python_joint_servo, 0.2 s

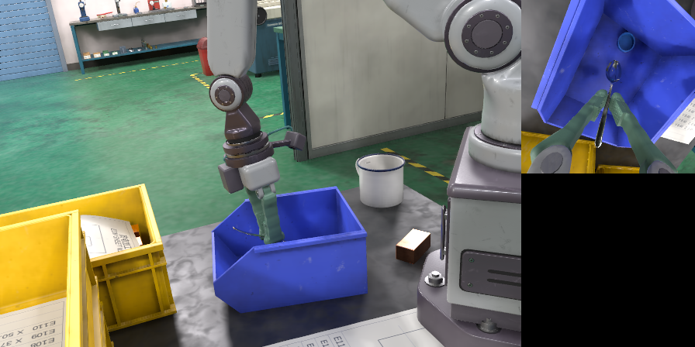R joints -3 49 122 -7 17 -37, 325 7 856, -14 -4 -99, -73 68 7, 5. Camera 24 579 1208, 44 -82 -37, -90 -43 -11
arm.servo_j([-0.047, 0.856, 2.129, -0.124, 0.299, -0.652])
arm.gripper.move(0.005)

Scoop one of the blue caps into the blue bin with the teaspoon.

arm.servo_j([-0.047, 0.856, 2.125, -0.119, 0.305, -0.659])
arm.gripper.move(0.000)
